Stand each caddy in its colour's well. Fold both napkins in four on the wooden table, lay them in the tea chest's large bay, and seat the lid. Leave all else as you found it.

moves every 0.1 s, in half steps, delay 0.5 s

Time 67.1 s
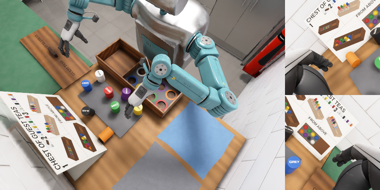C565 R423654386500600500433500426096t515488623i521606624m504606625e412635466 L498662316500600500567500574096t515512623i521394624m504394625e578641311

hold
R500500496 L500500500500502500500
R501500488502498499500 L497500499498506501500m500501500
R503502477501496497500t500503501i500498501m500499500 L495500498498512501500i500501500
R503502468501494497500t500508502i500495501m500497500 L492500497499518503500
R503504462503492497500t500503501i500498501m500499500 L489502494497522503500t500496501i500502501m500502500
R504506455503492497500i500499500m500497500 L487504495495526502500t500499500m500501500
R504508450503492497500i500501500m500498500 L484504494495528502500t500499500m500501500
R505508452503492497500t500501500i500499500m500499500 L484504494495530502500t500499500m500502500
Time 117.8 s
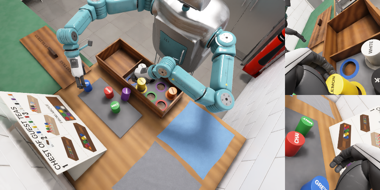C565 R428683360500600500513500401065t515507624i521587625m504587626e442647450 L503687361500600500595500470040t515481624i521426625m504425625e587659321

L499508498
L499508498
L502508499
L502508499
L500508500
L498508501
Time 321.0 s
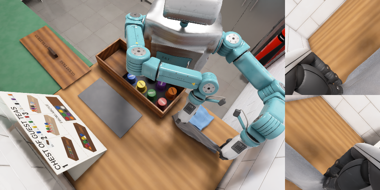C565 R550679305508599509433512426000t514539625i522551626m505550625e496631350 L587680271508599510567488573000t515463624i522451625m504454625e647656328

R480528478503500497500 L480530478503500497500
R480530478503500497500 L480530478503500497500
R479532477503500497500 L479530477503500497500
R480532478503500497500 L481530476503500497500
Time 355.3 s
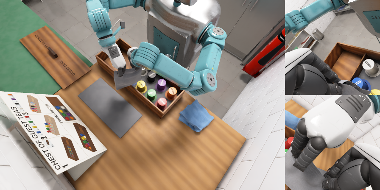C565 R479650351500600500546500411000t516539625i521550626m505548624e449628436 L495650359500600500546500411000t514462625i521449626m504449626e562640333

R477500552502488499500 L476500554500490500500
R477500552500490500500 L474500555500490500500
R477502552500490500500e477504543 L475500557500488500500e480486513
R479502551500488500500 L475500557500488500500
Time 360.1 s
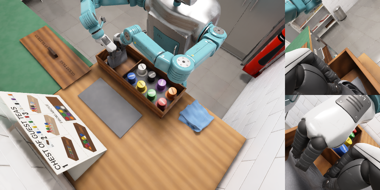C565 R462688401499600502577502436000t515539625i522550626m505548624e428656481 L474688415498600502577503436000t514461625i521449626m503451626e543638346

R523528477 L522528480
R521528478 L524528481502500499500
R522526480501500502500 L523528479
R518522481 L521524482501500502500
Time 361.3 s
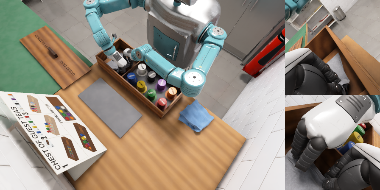C565 R474703390497600503577505436000t515539625i522550626m505548624e431662468 L486703404496600503577505436000t514461625i521449626m503451626e556647335

Rt504533484i497479489m500492495 Lt505466484i498521490m502511494
Rt501512495i499496497m500503499 Lt503487495i499505497m501499498
Rt500503499i499501500m500504501 Lt501496499i500500499m501498499
R500498500501500502500t500495499i499508499m501510501 L498500501502500499500t502504499i500492500m501492499
Rt500497500i500504499m501507501 L498500501t502501500i500497500m501497500
R502498499t500492500i500509499m501512501 Lt502507499i500492499m501492499
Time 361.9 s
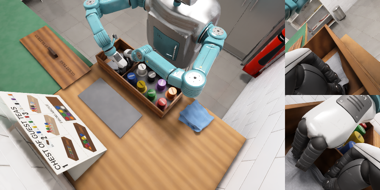C565 R474704390497600503577505436000t515539625i522550626m504548624e431662468 L486703403496600503577505436000t514461625i521449626m503450626e556647335

Rt500492500i500508500m501515501 Lt500508500i500492500m500492500
Rt500494500m501515501 Li500494500m500494500
Ri500502500m500514501
Lt500501500
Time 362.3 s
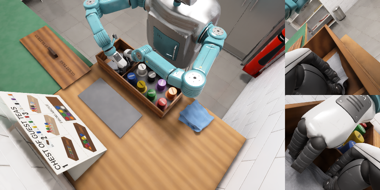C565 R473704390496600504576506436003t515537624i521556625m504554624e431662468 L486703404496600504577505436003t515462624i521444626m504444625e556647335

Rm500509501
Rt500502500i500501500m500506501
Rt501509498i500497499m500499500
Rt502516495i500491497m500494498
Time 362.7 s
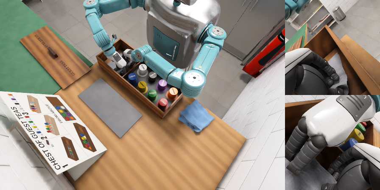C565 R473704390496600504576506435018t515531624i521564625m505564624e431662468 L486703404496600504577505436017t515470624i521437625m505437625e556647335

Rt503522491i499486495m500491497
Rt502515494i499490497m500494498
Rt499486504i500507503m499501502
Rt499482505i501508503
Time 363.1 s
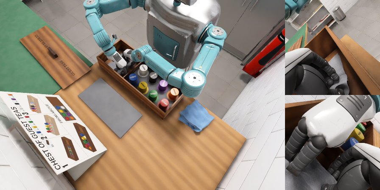C565 R473704390496600504576506436017t515533624i521563625m505567625e431662468 L486703404496600504577505436018t515470624i521437625m505437625e556647335

R498494501499500498500t499481505i501508503 L500492500497500499500
R497484503497502497500t500494502i500502501 L499482503496502495500
R497470503496502495500t500501500i500499500 L499466507495504493500e488466507
R496458502495502493500t500504499i500498499 L499452507496504495500t500501500i500499500m500499500e491458508
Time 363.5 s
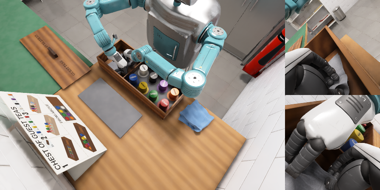C565 R474703390496600504577506436001t516543621i520558624m504560623e431662467 L486703404496600504577505436018t515470624i521437625m505437625e556647335

R498444501496502495500t500502499m500501500 L501436502497502497500
R500434500 L502426499i500498500m500498500
R503432497t500499500i500501500m500502500 L506428493500502500500t500501500
R507438495e500464485 L512438488t500501500
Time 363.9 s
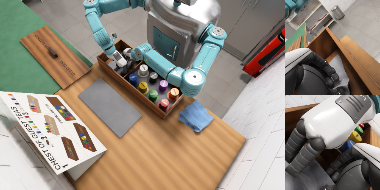C565 R473700390498600502576503435021t515528625i521564626m504563625e430661469 L486700404499600502576502435018t515470624i521437625m505437625e555644336

R515446485502504499500t500498500i500503500m500502500 L524450474500506500500t500502500i500498500m500498500
R525454472500510500500t500499500i500501500m500501500 L539458459500512500500i500499500
R536464458500514500500t500497500i500503500m500502500 L550470445499518498500t500502500i500498500m500498500
R544474450500518500500t500499500i500501500m500501500 L552480440499518498500e561508475
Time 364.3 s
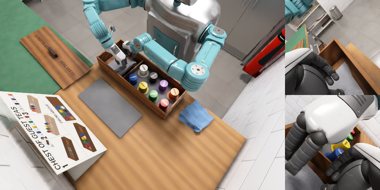C565 R473687390500600500576500434019t515530624i521563625m504564625e430656468 L486685404500600500575500434020t515471624i521435625m505435625e555636337

R545484449500518500500t500498500i500502500m500502500 L551490443500518500500t500502500
R544490452500518500500m500501500 L550494445500518500500i500499500m500499500
R544498452500518500500m500501500 L549498443499516498500
R544498450498518501500i500501500 L549498441499516498500
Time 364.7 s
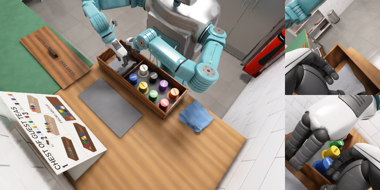C565 R478677384500600500571500430023t515528624i521566625m504566625e431649461 L494676396500600500570500428024t515473624i521434625m505433625e565635333

R545498449498518501500e527480453 L549500443499518498500
R546498451499518498500m500501500e531478451 L549500443500518500500
R546498451499518498500t500499500 L549500443500516500500e555508496
R546500451498518501500 L549500443499516498500
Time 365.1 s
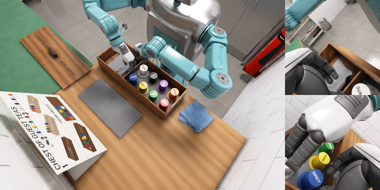C565 R488674374500600501561501421026t515526624i521567625m504567625e436646450 L505674384500600500560500420027t515474624i521432625m505432625e578639328

R549500452498518501500 L549498443499518498500
R547500453500518500500 L549500443499518498500
R547500453500518500500 L550502445500518500500
R548502455498518501500 L550502445500516500500
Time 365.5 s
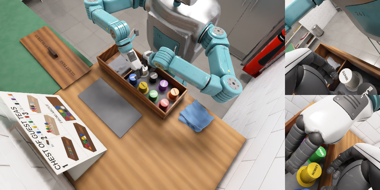C565 R498674363501600501550500413027t515526624i521568625m504568625e443642440 L515674371499600500549500413027t515474624i521432625m505432625e590642326

R548502455498518501500 L550502445499516498500
R548502455500516500500e554478463 L550502445499518498500e533500505
R543502459500516500500e552468470 L545502449499516498500
R537502466498514501500e548474475 L538502457499512498500
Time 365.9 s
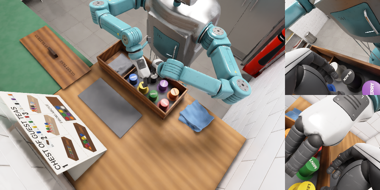C565 R508674353500600501538501408028t515525624i521568625m504568625e452639429 L526674359500600500537500407027t515474624i521432625m505432625e599645327

R528500475497510499500e534488483 L528502470500510500500
R519500483499506498500 L519500479500506500500
R511500491500504500500 L510500489
L505500496497502499500
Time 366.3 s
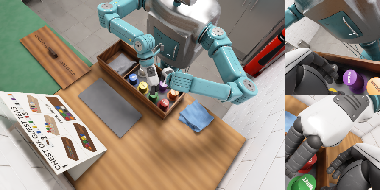C565 R518675343500600501526501403028t515525624i521568625m504568625e463634421 L537674348500600500526500403027t515474624i521432625m505432625e606646327

hold
L498500501500500500500
hold
B502500505
